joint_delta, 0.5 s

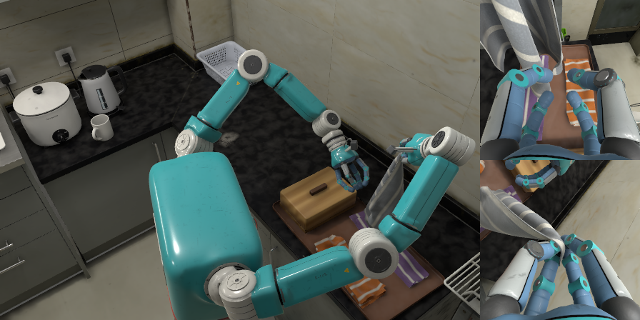R joints 101 30 -19 47 91 -104 18, 575 -75 448, 6 70 -71, 85 33 40, 0, tips 0 -3 123, 7 0 125, 0 8 128, -5 0 127. L joints 133 48 -129 102 -142 -25 33, 497 1 272, 15 -83 -53, -62 -50 60, 27, tips 0 21 123, 20 0 123, 0 -20 123, -21 0 124. Torso joints 330. Base. Camera -28 -786 1259, 15 71 -69, 96 -27 -7

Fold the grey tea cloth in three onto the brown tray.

Rt500533467i456500447m500447437r553500438 L500500500500500500500501i500500500m500500500r499500500 B500500500
